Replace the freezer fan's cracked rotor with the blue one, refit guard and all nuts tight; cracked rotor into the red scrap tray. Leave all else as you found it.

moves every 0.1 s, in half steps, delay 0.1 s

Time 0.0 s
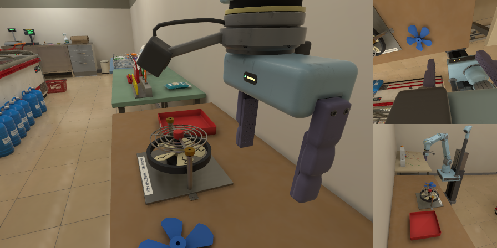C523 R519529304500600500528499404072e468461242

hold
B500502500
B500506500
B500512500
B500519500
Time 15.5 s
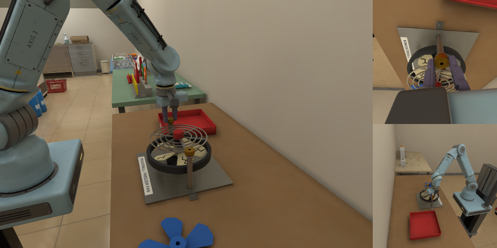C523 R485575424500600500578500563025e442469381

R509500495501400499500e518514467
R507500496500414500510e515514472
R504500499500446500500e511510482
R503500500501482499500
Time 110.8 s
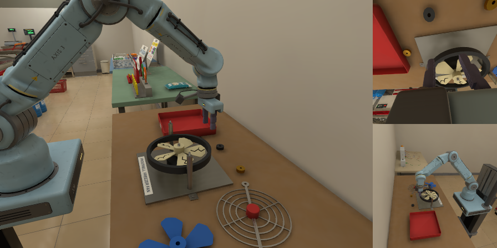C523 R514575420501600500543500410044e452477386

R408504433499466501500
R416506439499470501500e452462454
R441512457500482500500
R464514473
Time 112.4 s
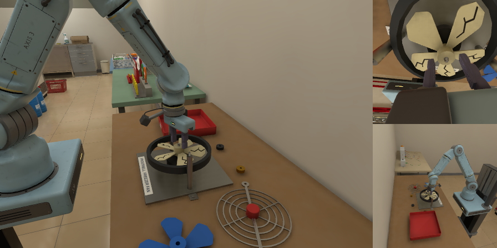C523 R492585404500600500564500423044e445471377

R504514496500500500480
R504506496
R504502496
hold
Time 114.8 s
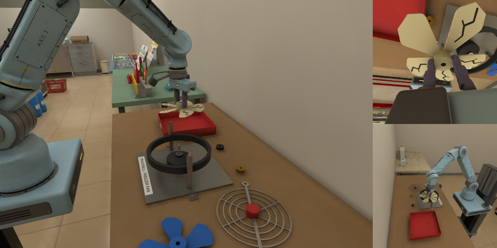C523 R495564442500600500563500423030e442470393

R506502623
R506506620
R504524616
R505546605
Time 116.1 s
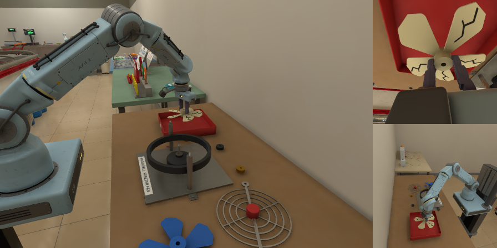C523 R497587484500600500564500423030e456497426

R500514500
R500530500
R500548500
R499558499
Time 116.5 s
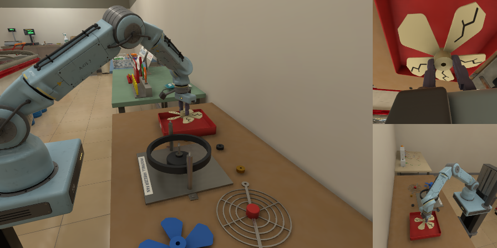C523 R497592484500600500564500423030e457500427

R500548500
R500530500
R500512500
Re506506495
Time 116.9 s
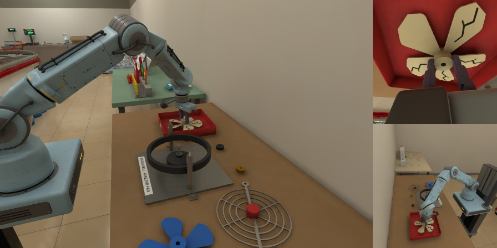C523 R497601484500600500564500423030e459504428

hold
hold
R500500500500500500513
hold
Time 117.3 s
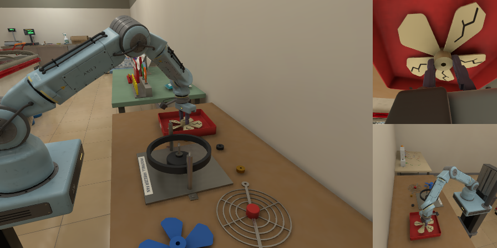C523 R497601484500600500564500423030e459505427

hold
hold
R500498500
R499482501
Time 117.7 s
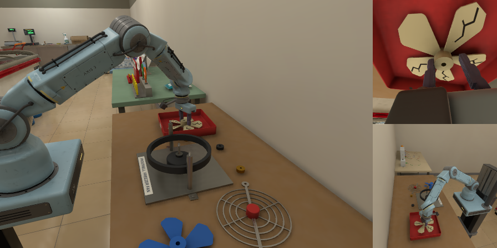C523 R497601484500600500564500423044e459505427

R497458503
R497426497
R498402486
R499396460
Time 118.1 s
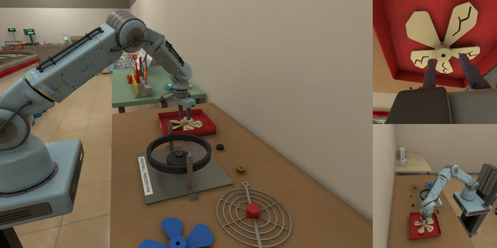C523 R496589484500600500564500423044e455496424

R499408438
R499428414
R498450398
R498472387
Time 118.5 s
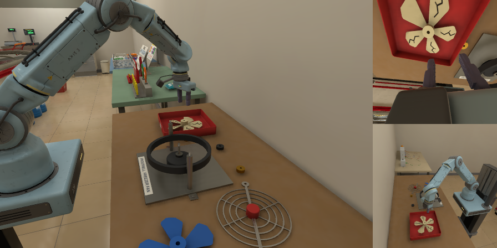C523 R496572471501600500563500423044e451484414

R498488381
R497496380
R498500381e483468426
R498500381
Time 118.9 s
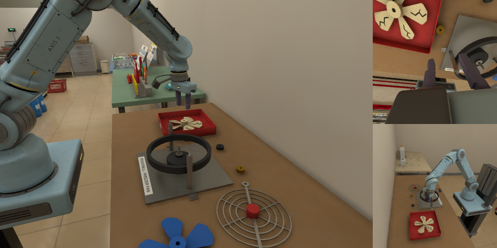C523 R495568446500600500563500423044e445474398

R500500383
R500500383
R500500380
R498500381
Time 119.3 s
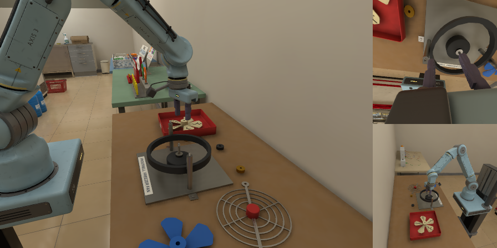C523 R495568417500600500563500423044e439467380

R497500382
R498500381
R498500381
R499500378
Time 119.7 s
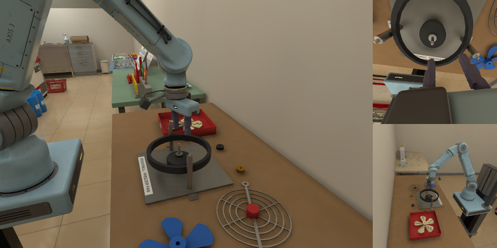C523 R494568394500600500564500423044e435465371

R498500381
R498500381e484502444
R500502380
R500508380
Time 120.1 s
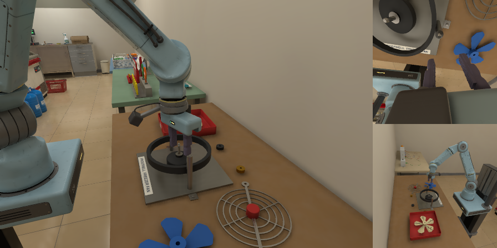C523 R493568368500600500563500423044e431465360

R498518384
R498536390
R499556402
R500578426
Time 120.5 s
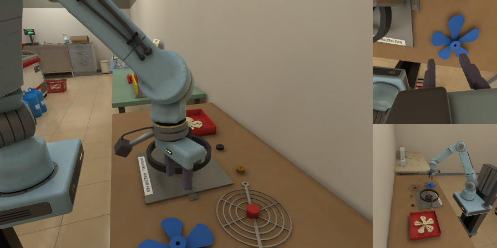C523 R493573342500600500564501423044e431469348

R499592452499500499500
R499578479
R500554494
R500528500
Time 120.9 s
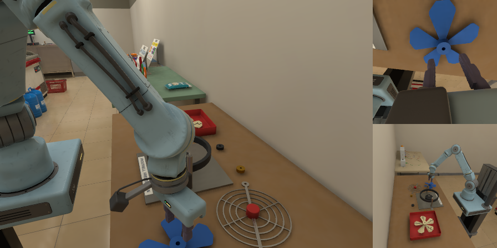C523 R493591331500600500564500423044e440479338

R500510500
hold
hold
hold
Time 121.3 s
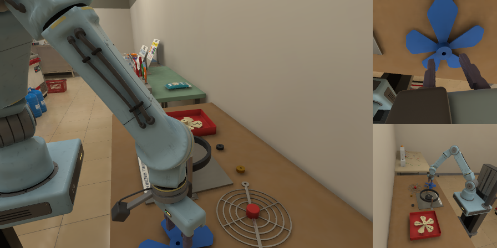C523 R493594331500600500564500423044e441480338

R499512501
R496524501
R497532500
R499532499
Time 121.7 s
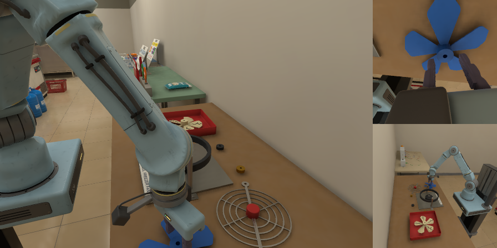C523 R492598331500600500564500423044e443482337

R501524499
R503514497500500500480
R503506497
R504502496
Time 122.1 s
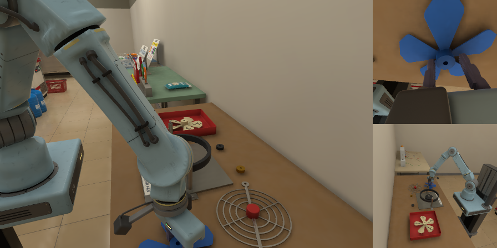C523 R493602330500600500564500423041e445484336

hold
hold
hold
R500478500
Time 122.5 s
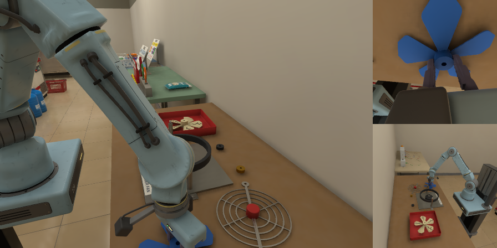C523 R493602330500600500564500423032e445485336

R500452500
R500418500
R500392500e441448516
R499380499
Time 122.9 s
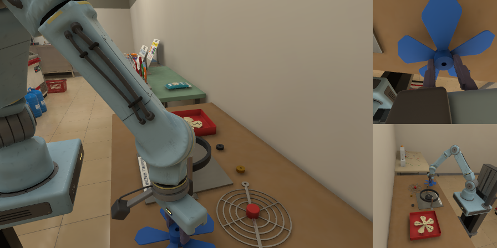C523 R493589330500600500564500423032e440479338

R500382506
R500408538
R499438575
R498470603
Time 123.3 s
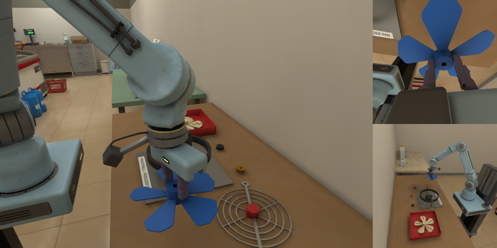C523 R493566335500600500564500423032e428468345

R499492619
R500500623
R499500624
R497500623
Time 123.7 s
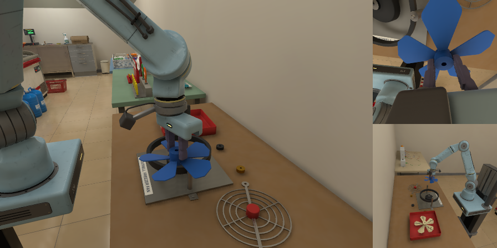C523 R493564361500600500564500423032e427464357

R499500624
R499500624e517502542
R499504622
R498522606
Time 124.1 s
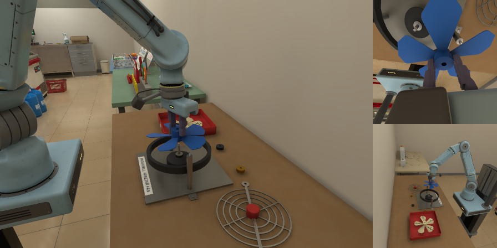C523 R493564388500600500564500423032e430463367

R498542586
R500550547
R501546516
R500528500
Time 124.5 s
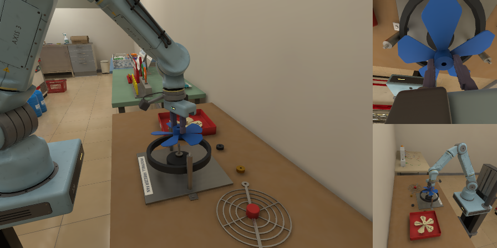C523 R492573403500600500564500423032e438467375

R499510499
R499502499
hold
hold
hold
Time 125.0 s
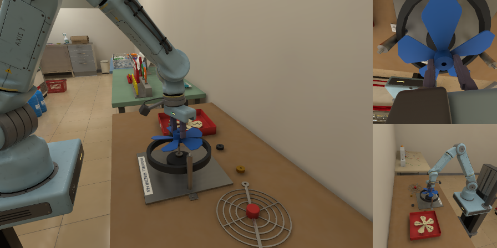C523 R492575403500600500564500423032e440468375

hold
R500502500
R500506500
R500510500
R500510500
R500510500
